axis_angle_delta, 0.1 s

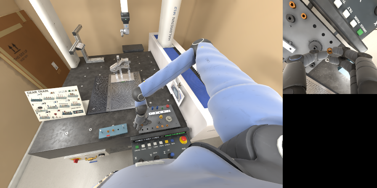R 471 -125 77, 0 1 -100, -56 83 0, 6, tips 0 -17 159, 15 15 160, -15 8 159. Base. Camera 133 -28 873, 63 -18 -75, -28 -96 0

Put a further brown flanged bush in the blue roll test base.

position: 0.7 3.8 0.7; rotation: 0.01 0.01 1.00 9.5; gripper: 0.0; thumb: 0.0 0.4 -0.2; index: 0.0 -0.4 -0.1; middle: 0.0 0.1 0.0
base: 0.0 0.0 0.0
